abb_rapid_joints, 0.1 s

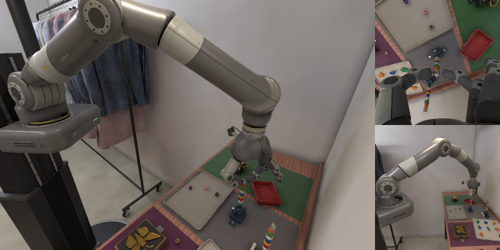R joints 17 55 14 69 -32 68 -44, 739 -107 1036, 0 0 -100, 91 41 0, 22, tips 0 -24 157, 30 113 166, 0 21 160, -30 113 166. Torso joints 912. Base. Camera 588 -534 1431, -6 90 -42, 100 6 0
MoveAbsJ [16.9,54.8,13.9,68.9,-31.9,67.8,-44.4], vmax, fine, tool0;
g_MoveTo 21.7;
Set_thumb [0.0,-24.2,157.4];
Set_index [30.3,112.7,166.3];
Set_middle [0.0,20.8,160.2];
Set_ring [-30.3,113.1,166.2];
Set_torso [912.4];
Set_base [0.0,0.0,0.0];

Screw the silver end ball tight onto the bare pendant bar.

MoveAbsJ [19.4,55.5,18.5,68.9,-36.6,68.6,-67.7], vmax, fine, tool0;
g_MoveTo 22.1;
Set_thumb [0.0,-23.7,157.5];
Set_index [30.3,123.8,157.3];
Set_middle [0.0,21.1,160.2];
Set_ring [-30.3,124.1,157.2];
Set_base [-0.1,0.0,0.0];
